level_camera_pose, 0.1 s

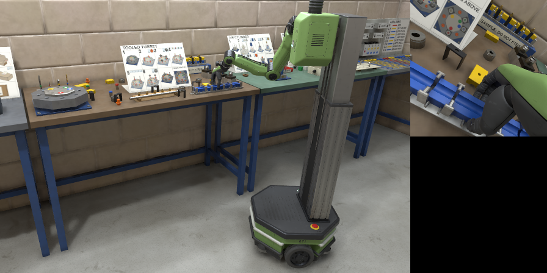R 85 576 2090, -5 100 -5, -47 2 88, 36, tips 15 20 125, 24 70 125, 7 71 125, -10 43 56. Base. Camera 1472, 1 41 91, 100 -3 0
R521644772495600495453502588036t500500500i500500500m500500500r500500500 B500500500

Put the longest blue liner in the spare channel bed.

R521644772495600496453502588039t500499499i500503500m500503500
